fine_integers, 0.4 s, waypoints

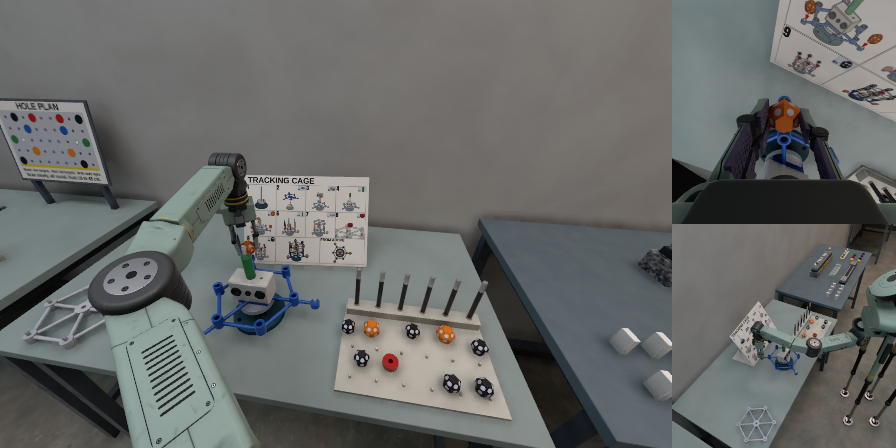R 884 93 114, 0 0 -100, 12 -99 0, 37. Base. Camera 242 -22 581, 81 -21 -55, -25 -97 0
88371,9288,11395,-31325,-1866,-12,3685,0,0,0

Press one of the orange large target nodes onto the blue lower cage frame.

88426,9181,9721,-31299,-1866,128,0,-1,-2,0
